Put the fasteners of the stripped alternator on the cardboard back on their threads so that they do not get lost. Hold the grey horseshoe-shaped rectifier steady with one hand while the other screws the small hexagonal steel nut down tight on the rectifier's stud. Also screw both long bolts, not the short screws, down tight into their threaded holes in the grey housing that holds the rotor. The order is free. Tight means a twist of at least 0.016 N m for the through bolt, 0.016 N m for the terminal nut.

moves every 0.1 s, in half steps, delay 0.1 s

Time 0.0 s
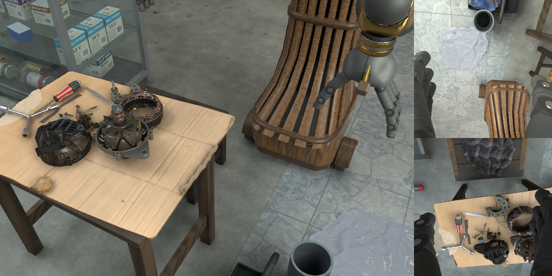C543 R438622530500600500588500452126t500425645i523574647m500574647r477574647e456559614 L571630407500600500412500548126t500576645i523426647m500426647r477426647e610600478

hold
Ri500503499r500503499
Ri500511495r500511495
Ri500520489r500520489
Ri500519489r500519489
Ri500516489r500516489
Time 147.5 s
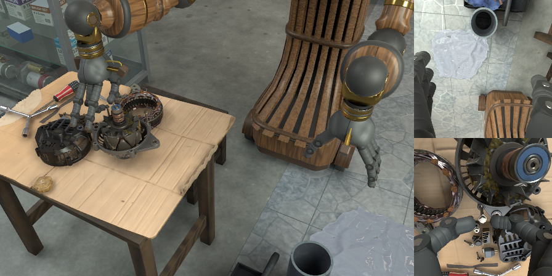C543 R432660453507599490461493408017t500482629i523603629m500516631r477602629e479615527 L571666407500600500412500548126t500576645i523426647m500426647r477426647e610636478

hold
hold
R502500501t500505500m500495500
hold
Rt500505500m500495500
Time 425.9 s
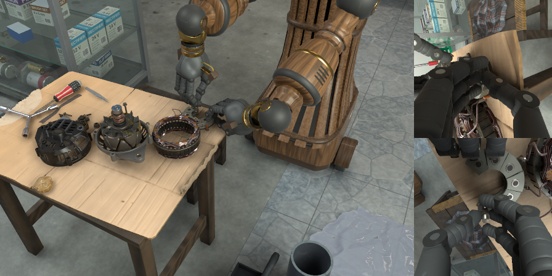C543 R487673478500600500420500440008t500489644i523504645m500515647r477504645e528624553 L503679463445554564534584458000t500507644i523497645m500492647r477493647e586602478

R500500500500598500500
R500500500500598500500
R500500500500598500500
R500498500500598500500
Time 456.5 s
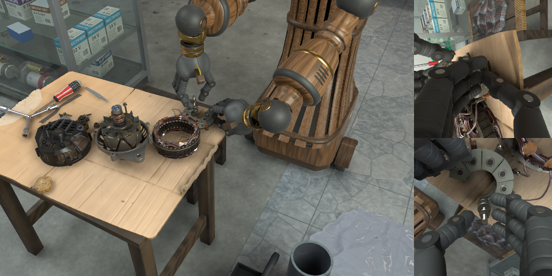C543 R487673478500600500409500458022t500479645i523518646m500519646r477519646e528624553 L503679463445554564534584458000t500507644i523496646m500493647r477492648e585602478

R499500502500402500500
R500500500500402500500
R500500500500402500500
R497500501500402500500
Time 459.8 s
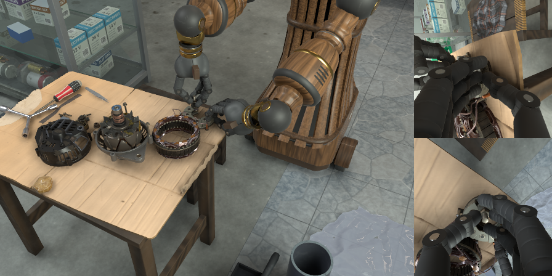C543 R486673478500600500597500526008t500489644i523502645m500516647r477506646e527624553 L503679463445554564534584458000t500507644i523496646m500493647r477492648e585602478

R500500500500566500500m500493498
R499500502500590500500r500499500
R501500503500598500500
R502500501500600500500
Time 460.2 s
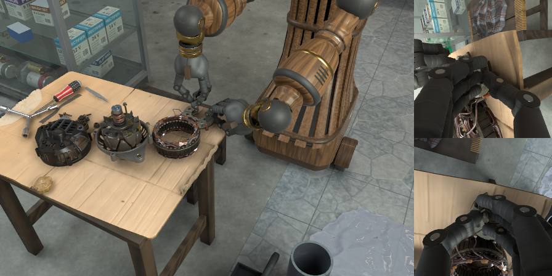C543 R486673478500600500597500475008t500490644i523501645m500516647r477504645e527624553 L503679463445554564534584458000t500507644i523496646m500493647r477492648e585602478

R503500499500598500500m500492498
R503498499500598500500
R502498501500598500500
R500500500500598500500
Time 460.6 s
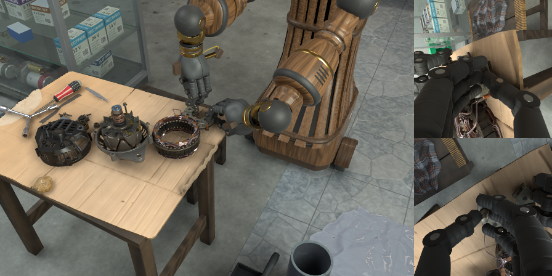C543 R486673479500600500553500415008t500489644i523501645m500515647r477504645e527624553 L503679463445554564534584458000t500507644i523496646m500493647r477493647e586602478

R501500498500598500500
R501500498500598500500
R503500499499598502500
R501500498499600502500
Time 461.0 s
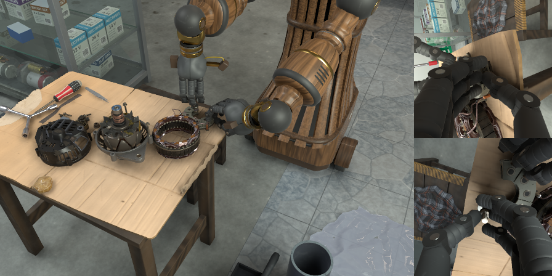C543 R487673479500600500480500402008t500489644i523501645m500515647r477504645e527624553 L503679463445554564534584458000t500507644i523496646m500493647r477493647e586602478

R501500498498600499500
R501500498498598499500
R501500498500598500500
R501500498500598500500
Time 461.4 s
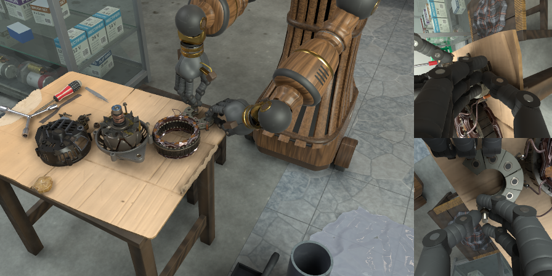C543 R487673479500600500418500443008t500489644i523501645m500515647r477504645e528624553 L503679463445554564534584458000t500507644i523496646m500493647r477493647e586602478

R499500497500598500500
R499500497500598500500
R498500499500598500500
R498500499500598500500
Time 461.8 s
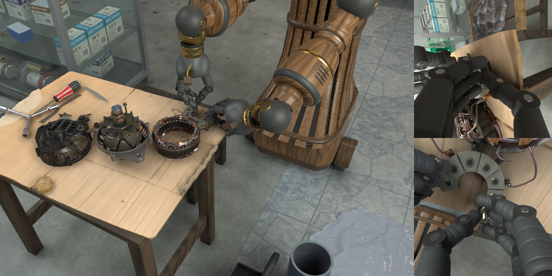C543 R487673478500600500401500515008t500489644i523501645m500515647r477504645e528624553 L503679463445554564534584458000t500507644i523496646m500493647r477493647e586602478

R498500499500598500500
R498500499500598500500
R498500499500598500500
R497500501500600500500
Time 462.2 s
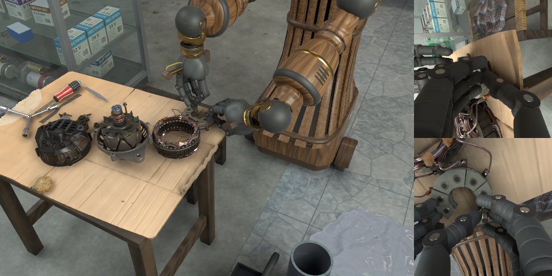C543 R487673478500600500438500579008t500489644i523501645m500515647r477504645e528624553 L503679463445554564534584458000t500507644i523496646m500493647r477493647e586602478

R497500501500600500500
R499500502500598500500
R499500502500590500500
R499500502500556500500
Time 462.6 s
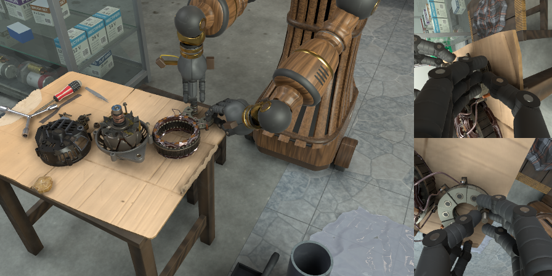C543 R487673478500600500509500600008t500489644i523501645m500515647r477504645e527624553 L503679463445554564534584458000t500507644i523496646m500493647r477492648e586602478

R500500500500520500500
hold
hold
Rt500504499m500494498
Rt500501499m500498499
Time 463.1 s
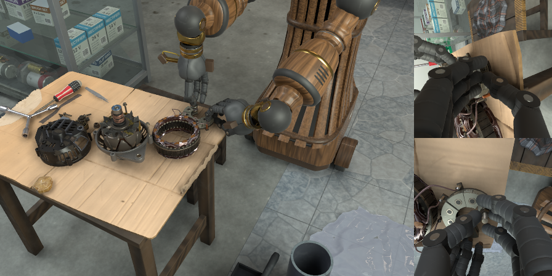C543 R486673478500600500526500597009t500488645i523501645m500515647r477504645e527624553 L503679463445554564534584458000t500507644i523496646m500493647r477492648e585602478

Rt500499500i500501500m500501500r500501500
Rt500498500i500503500m500502500r500503500
Rt500497500i500504500m500503500r500504500
Rt500496500i500505500m500504500r500505500
Rt500492500i500514501m500505500r500511501
Rt500494500m500502499r500510501
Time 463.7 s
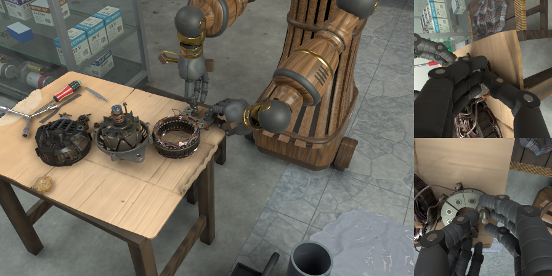C543 R486673478500600500525500597016t500485645i523506645m500519647r477509645e527624553 L503679463445554564534584458000t500507644i523496646m500493647r477492648e585602478

Ri500510501m500500499r500508501
Ri500505501m500499500
R500500500500492500500i500503501m500499500
R500500500500458500500
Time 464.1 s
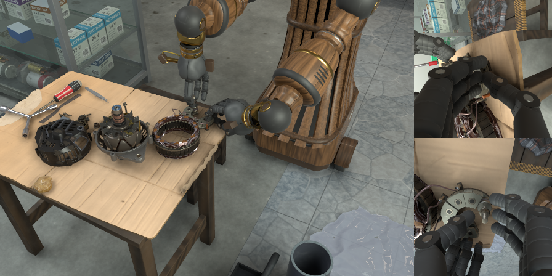C543 R486673478500600500525500597022t500480645i523518646m500520647r477518646e527624553 L503679463445554564534584458000t500507644i523496646m500493647r477492648e585602478

R500498500500422500500
R500498500500404500500
R502500501500402500500
R502500501500402500500
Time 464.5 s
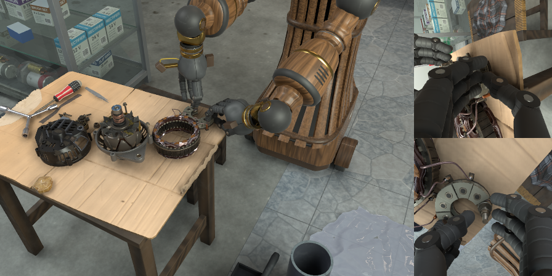C543 R487673478500600500466500594022t500480645i523519647m500519646r477518646e527624553 L503679463445554564534584458000t500507644i523496646m500493647r477492648e585602478

R502500501500402500500
R502500501500402500500
R502500501500402500500
R499498502500402500500
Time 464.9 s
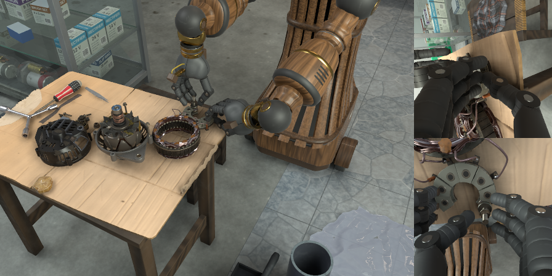C543 R487673478500600500411500545022t500480645i523519647m500519646r477518646e528624553 L503679463445554564534584458000t500507644i523496646m500493647r477492648e585602478

R499498502500402500500
R499500502500400500500
R499500502500400500500
R499500502500402500500
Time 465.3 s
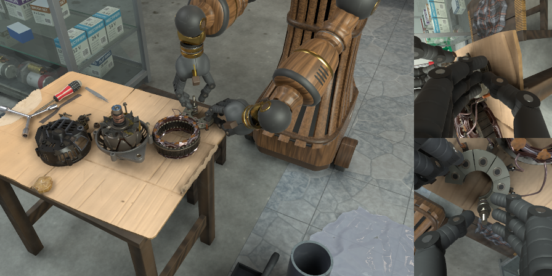C543 R487673478500600500404500471022t500480645i523519647m500519646r477518646e528624553 L503679463445554564534584458000t500507644i523496646m500493647r477492648e585602478

R499500502500402500500
R499500502500402500500
R499500502500402500500
R500500500500402500500
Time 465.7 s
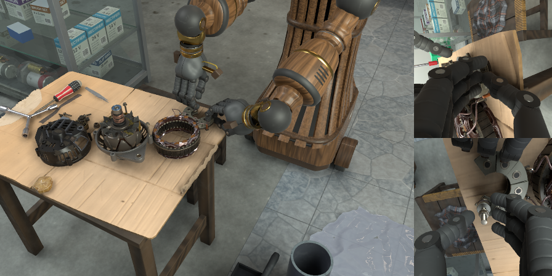C543 R487673479500600500450500413022t500480645i523519647m500519646r477518646e527624553 L503679463445554564534584458000t500507644i523496646m500493647r477492648e585602478

R498498499500402500500
R498498499500402500500
R497500501500402500500
R498500499500402500500
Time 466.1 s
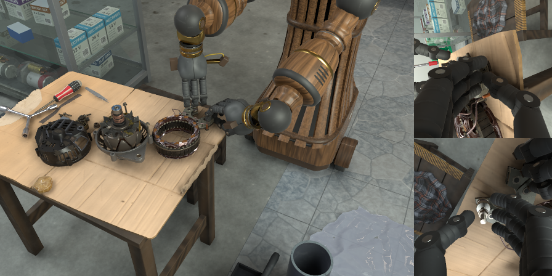C543 R486673479500600500524500403022t500480645i523519647m500519646r477518646e527624553 L503679463445554564534584458000t500507644i523496646m500493647r477492648e585602478

R498500499500402500500
R500500500500402500500
R500500500500402500500
R501500498500402500500
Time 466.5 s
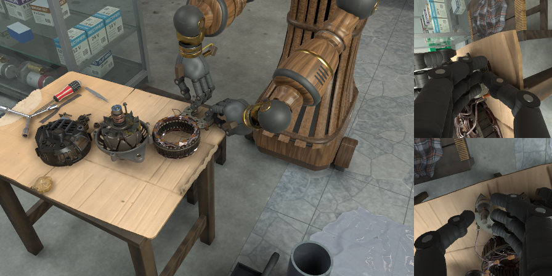C543 R486673479500600500584500446022t500480645i523519647m500519646r477518646e527624553 L503679463445554564534584458000t500507644i523496646m500493647r477492648e585602478

R499498497500402500500
R499498497500402500500
R501500498500420500500
R500500500499460502500
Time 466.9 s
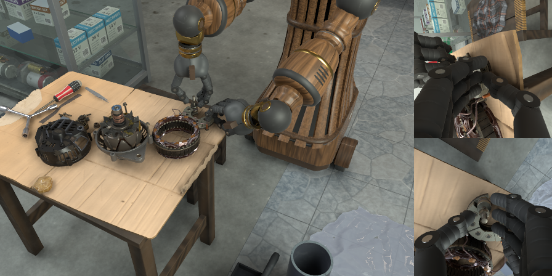C543 R486673478500600500599500516022t500480645i523519647m500519646r477518646e526624553 L503679463445554564534584458000t500507644i523496646m500493647r477492648e585602478

hold
R500500500500500500500
hold
Rt500504500i500495500m500495500r500496500
hold
Rt500504500i500495500m500495500r500496500
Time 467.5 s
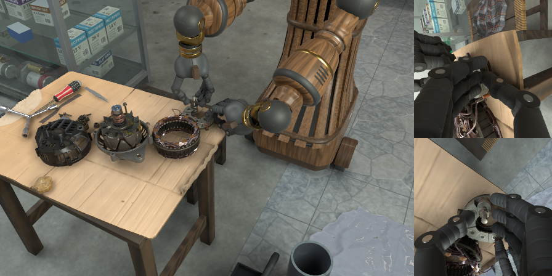C543 R486673478500600500596500526020t500480645i523518647m500518646r477518646e527624553 L503679463445554564534584458000t500507644i523496646m500493647r477492648e585602478

Rt500504500i500495500m500495500r500496500
Rt500504500i500495500m500499500r500496500
Rt500504500i500495500m500500499r500496500
Rt500504500i500495500m500500499r500496500
